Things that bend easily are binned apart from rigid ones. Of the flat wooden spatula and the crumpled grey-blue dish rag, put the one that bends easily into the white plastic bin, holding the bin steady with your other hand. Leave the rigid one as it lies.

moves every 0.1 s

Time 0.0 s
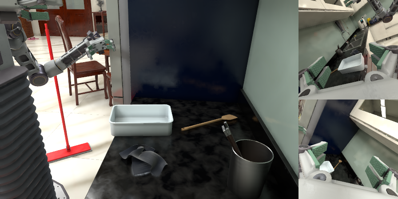C525 R437507413579508561560466428112e357591348 L441566539532507405408527471112e337610573

R499499499 L499498499
R501505499499501502500 L501500497502498501500
R506514499498503504500 L504502493504495503500
R512524499497505507500 L507505488507491506500
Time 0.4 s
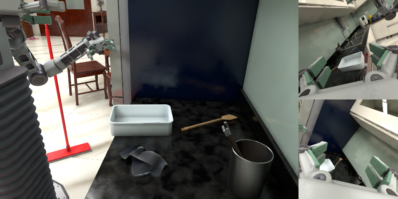C525 R439512413580512559559467426112e357591347 L443567537536512408409526468112e337609574

R516532499497506510500 L509506484509488508500
R517535498496508512500 L510507483509487509500
R518537498496508512500e500499500 L510508483508487509500
R518537499496508512500e502500502 L509508484508486509500
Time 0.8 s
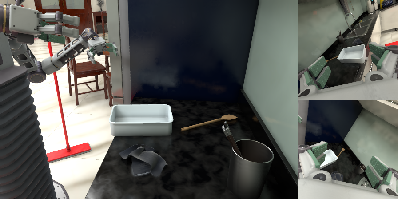C525 R446525413582527550557473422112e355591346 L447570531548527417413519455112e334606578

R518537499497508512500e504500503 L509508484508486509500
R518537499497508512500 L509508483508486510500
R518537499497508512500 L509509483507486510500
R519536499498508512500 L508509483506486510500
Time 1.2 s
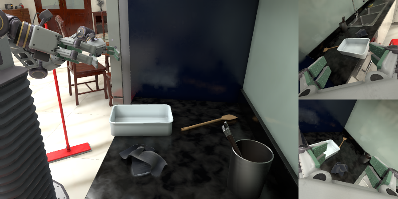C525 R456544412581546538551480416112e357591347 L452575523560545434422512438112e335602584

R519536499498508512497 L508508483506485510497
R518536500498508512500 L507508483506485510500
R518535500498508512496e511502512 L507509484505486510493
R518536500498508512500 L507509483504486510500
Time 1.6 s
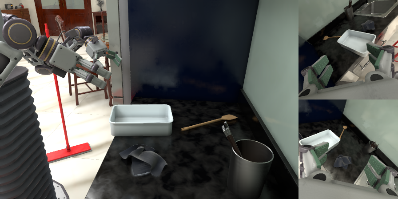C525 R464560412575561527544486411107e361591350 L456579516564559451436507423102e344598588

R518536500499509512500 L507510483504485510491
R518535500499509511500 L507510483504485510500
R518535499499509511496 L506510483503486510490
R518534500499509511500 L506510483503486510500
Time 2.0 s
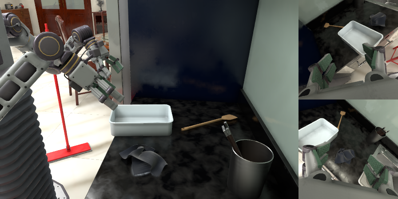C525 R473576412566573517533491406103e366591356 L460584508563571469454503411085e359596586

R518534500500509512500e515500519 L506511482503485511488
R518534501500508512500e516499519 L506512482502485511500
R518533501500508511497e517491510 L506512482502486510485e534502474
R518532501500509511500e518488508 L506513482502486510500e534496479
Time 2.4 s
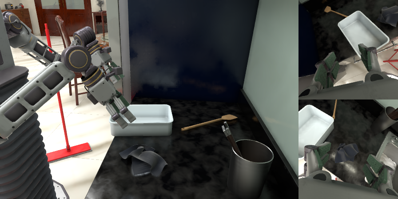C525 R481592413554584509522496403100e373590362 L463590501556581485474500403063e374598575

R518530500500509510500e518487511 L506514482502485510489e533491481
R517529500500508510500e517489513 L506516482501486510500e531491481
R515524501501508509500e517488512 L506517483501487510500e527490482
R512520501501507507500e514488509 L506516485501489509500e523490485
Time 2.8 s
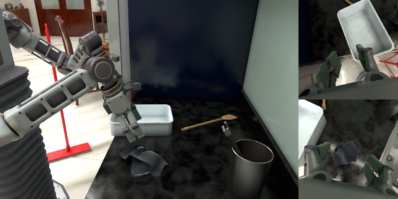C525 R489604413541591504510500401100e380585367 L466598493545589498495500400056e387594567

R509513501501504505500e511488506 L505513489500492506500e518489491
R504507499500502503500e507492504 L502508493500495504500e511492496
Re504497502 L500503497
hold
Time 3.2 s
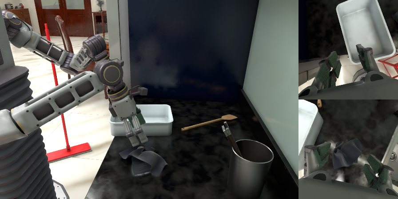C525 R491607413538593503507500400100e383581368 L468602490540591501501501400056e392590565

hold
hold
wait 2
R498498499 L498497500
R498497499
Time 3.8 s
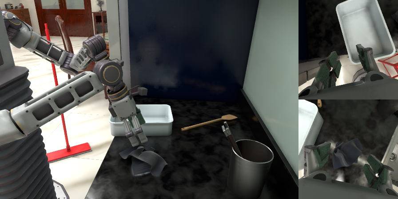C525 R491607413538593503507500400100e383582368 L467602490540592501501500400056e392591565

hold
R499498500
hold
R500501500500500500497 L500501500500500500496
R502510501 L502510500e500495506
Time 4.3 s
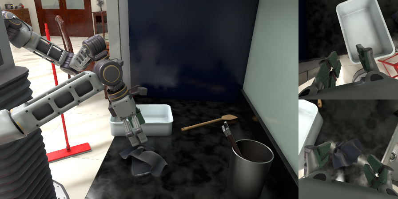C525 R491607413538593503507500400100e383582368 L467601491540591501501500400056e392591565

R504519501500500500494 L504520500500500500491e501491511
R505525501 L506524501e501490512
R505526502500501499496 L506525500499500499496e501492509
R505525502 L506526500
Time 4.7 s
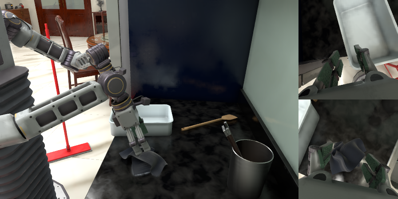C525 R493616413537593503507500400092e382584370 L470610491540591501501500400045e392587570

R505524501 L505525500500500500497
R504521500 L504521500500500500500
R503516501 L503515500
R501508501500500500497 L501508500
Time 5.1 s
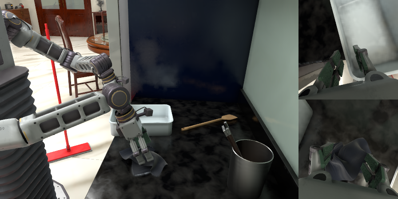C525 R496627414538592502506500400090e382585372 L473622490541591500501500400039e390588570

R499501500
hold
R499498499500500500490 L499498499500500500460
R499498499500500500460
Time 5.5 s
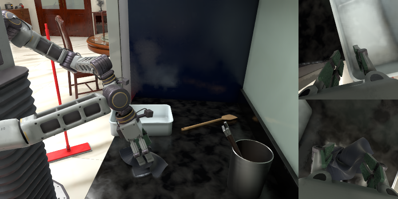C525 R496628414538593502506500400079e382585372 L473622490541591500501500400039e390589570

R499498500500500500490
R499499500500500499490
R499499500500500499490
R498498499500500500490
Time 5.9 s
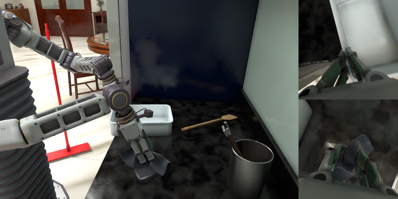C525 R496628414538592502506500400044e382585372 L473622490541591500501500400002e390589570

R498498499500500500490
R499498499500500500490
R499499500500500500490
R499498500500500500490
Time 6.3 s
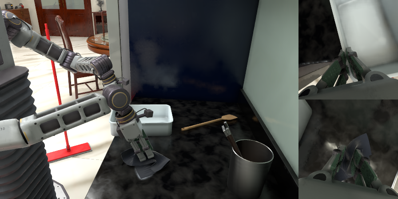C525 R496628414538592502506500400028e382585372 L473622490541591500501500400002e390589570

R499499500500500500490
R499499500500500500490
R499499500500500500491
R499499499500500500492
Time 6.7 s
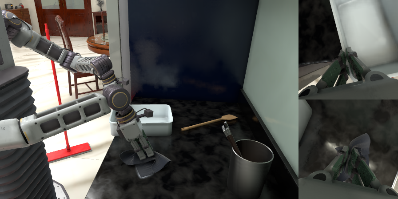C525 R496628414538592502506500400010e382585372 L473622490541591500501500400002e390589570

R499499499500500500495
R499499499500500500495
hold
hold
R498499500
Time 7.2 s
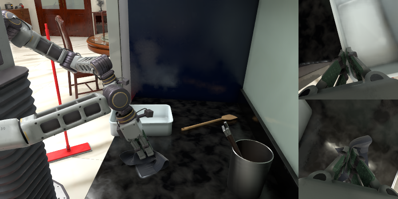C525 R496628414538593502506500400007e382585372 L473622490541591500501500400002e390589570

hold
hold
R499497500
R499487501501499500500
R499474502501498500500
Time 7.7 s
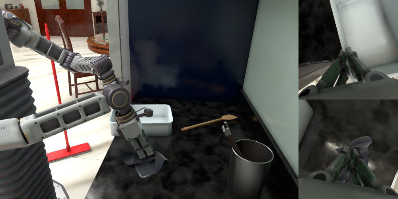C525 R496626414538593503507500400007e382585372 L473622490541591500501500400002e390589570

R499462506500497499500
R498456511500496499500
R498455517500494500500e512487508
R497459521500493500500e513487512
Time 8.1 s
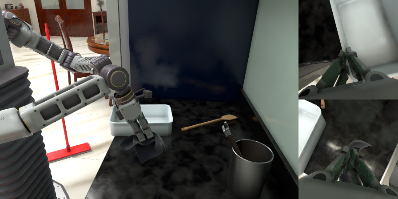C525 R496610419538592505513500401007e386580372 L473622490541591500501500400002e390589570

R497464525500492500500
R498470524500493500500
R497478520500495500500
R498484514500497499500
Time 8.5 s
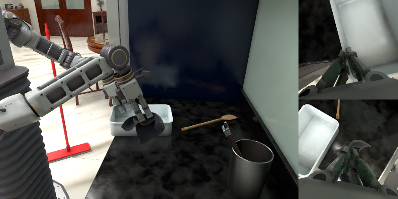C525 R495598428538592509522500402007e390575376 L473622490541591500501500400002e390589570

R498491507
R499496502501499500500
hold
hold
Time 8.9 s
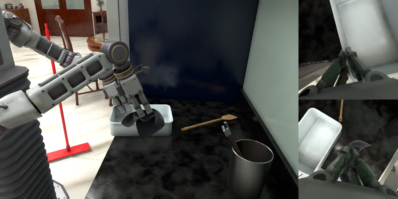C525 R495595431538592510524501403007e391574377 L473622490541591500501500400002e390589570

hold
hold
R496494515500496500500
R495491533500491499500
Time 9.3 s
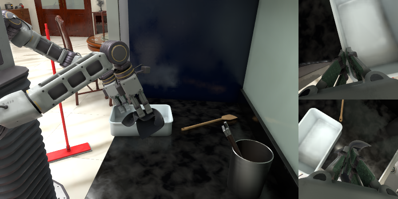C525 R495595433537592511526501403007e391574378 L473622490540591500501500400002e390589570

R494487547500488499500
R493487552500486499500e510493529
R492488554500485499500
R492493552500486499500
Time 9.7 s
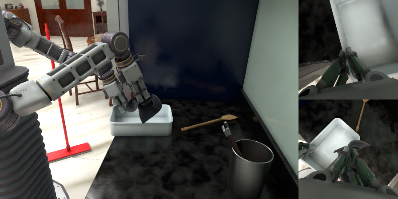C525 R493590454536592518544500410006e395571388 L473622490540591500501500400002e390589570

R494504542500489499500
R497517528500492499500
R499528515
R500532505
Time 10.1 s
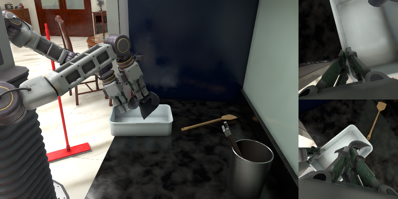C525 R492595468534591522555499416006e396571395 L473622491540591500501500400002e390589570

R501535501e494513506
R501535500e494513507
R500535501
R501534500
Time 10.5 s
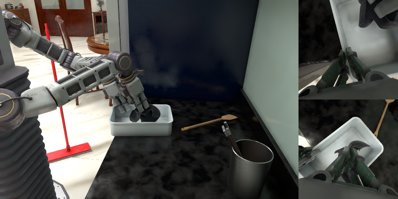C525 R493613469534591522555500416006e393577397 L473622490540591500501500400002e390589570

R501530500
R500523500
R499512499
hold
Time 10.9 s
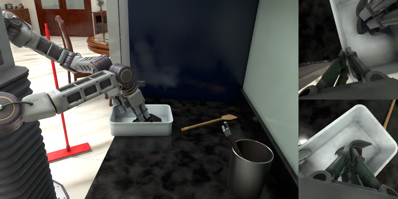C525 R493623469534591522555500416006e392579398 L473622490540591500501500400002e390589570

hold
hold
hold
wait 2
R499498500500500500540
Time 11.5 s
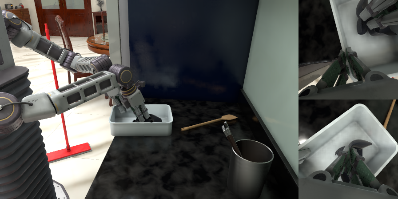C525 R493623469534591522555500416006e392579398 L473622490540592500501500400002e390589570

R499498500500500500540
R498498499500500500540
R498498499500500500532
hold
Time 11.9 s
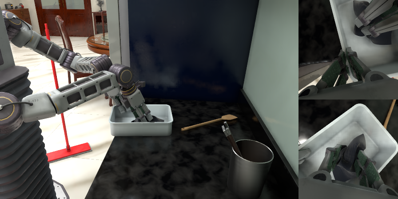C525 R493623469534591522555500416050e392579398 L473622490540591500501500400002e390589570

hold
R498493498
R495479497500501500500
R491465493500503500510
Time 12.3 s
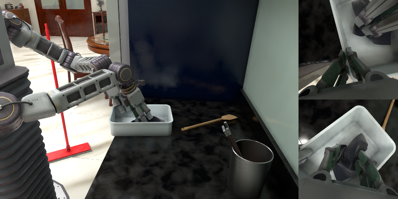C525 R493620469534591522554500416054e392579397 L473622490540592500501500400002e390589570

R485457488500505500500e500498487
R478458482501507500524 L498498499500500499534
R470465475501508500500
R465473471500508501532
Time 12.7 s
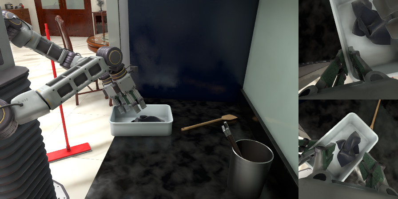C525 R484603462537591519546500411086e390580388 L473622490541591500501500400022e390589570

R465479470500508501500
R468482473500507501518
R475487479500505501500e493500478
R484491486499503501500e498493482
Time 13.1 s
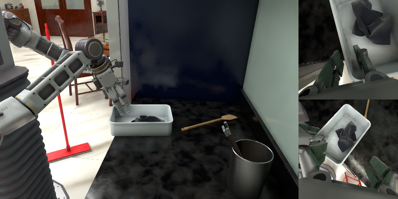C525 R471596451538591516537500407112e385583376 L473622490541591500501500400040e390589570

R492496493499502501500e501494490
R497498497 L498494500
L496482500
L492468501500500500509
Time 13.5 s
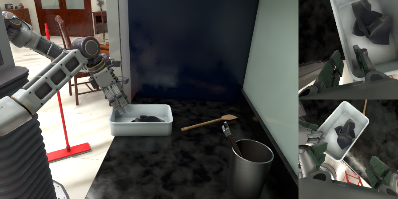C525 R469595450538591514536500407112e385582373 L472619490541591500501499400040e391588570

L485461502500501500500
L478460505500504500537
L471465510500510500500
L467471514501514500540
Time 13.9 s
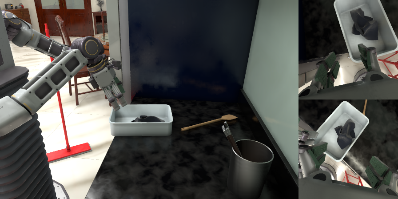C525 R469595450538592514536500407112e385582373 L464604493541591497494499400075e390584576

L465477515501515501526
L469482513500513501518
L476486510500509501500
R499499499 L484491506500506501500
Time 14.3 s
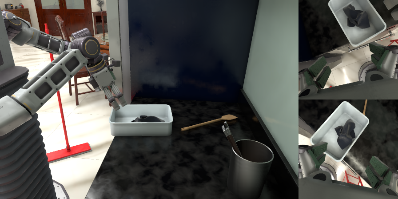C525 R469595450538592514536500407112e385582373 L451596499540591490476500403112e383578588

L492495502
hold
hold
hold
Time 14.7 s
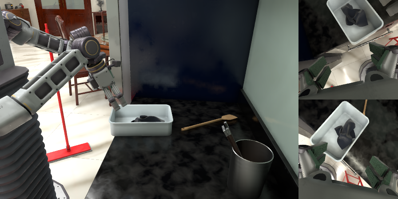C525 R469595450538592514536500407112e385582373 L449595500539591489473500404112e382577589

hold
hold
hold
hold
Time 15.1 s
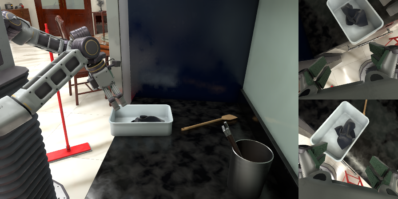C525 R469595450538592514536500407112e385582373 L449595500539591489473500404112e382577589

hold
hold
hold
hold
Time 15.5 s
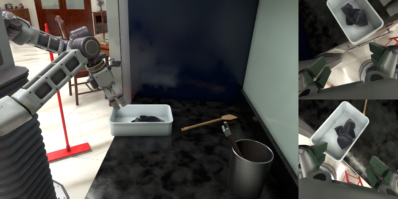C525 R469595450538592514536500407112e385582373 L449595500539591489473500404112e382577589

done
